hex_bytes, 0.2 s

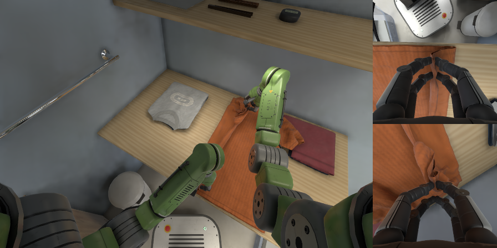R 338 617 559, 2 94 33, -49 -28 83, 0, tips 17 -7 147, 18 8 149, -18 5 148, -18 -4 148. L 60 676 186, 0 100 0, -86 -1 51, 0, tips 18 3 147, 18 -12 148, -18 -9 148, -18 7 148. Base. Head 0 54. Camera 753, 0 81 58, 100 0 0

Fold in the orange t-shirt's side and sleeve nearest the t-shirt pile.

8498A07AF7F57DB977FFF8008008008008008008008008008008008007FD8527E2800800800FED800800800800800800800800800800800800800800800800800
